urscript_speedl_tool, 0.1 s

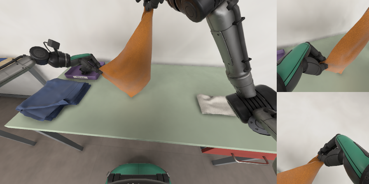R 32 26 411, -23 59 78, -16 -81 56, 0, tips 16 41 124, 22 51 126, 4 51 126, -11 42 119, -28 49 109. L -196 279 413, 67 74 -6, -28 17 -95, 0, tips 16 -38 124, 21 -50 125, 3 -46 125, -12 -47 121, -28 -49 110. Base. Head 0 40. Camera 1296, 0 73 68, 100 0 0

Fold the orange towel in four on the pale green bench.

speedl(in_tool([-0.103, -0.081, 0.006, 0.21, -0.18, 0.13]), a=5) # right
rq_move(255) # right
set_thumb([0.000, 0.000, 0.000]) # right
set_index([0.000, 0.000, 0.000]) # right
set_middle([0.000, 0.000, 0.000]) # right
set_ring([0.000, 0.000, 0.000]) # right
set_little([0.000, 0.000, 0.000]) # right
speedl(in_tool([0.044, -0.017, -0.046, 0.17, -0.35, -0.02]), a=5) # left
rq_move(254) # left
set_thumb([0.000, 0.000, 0.000]) # left
set_index([0.000, 0.000, 0.000]) # left
set_middle([0.000, 0.000, 0.000]) # left
set_ring([0.000, 0.000, 0.000]) # left
set_little([0.000, 0.000, 0.000]) # left
set_base([0.000, 0.000, 0.00])
set_head([0.00, 0.00])
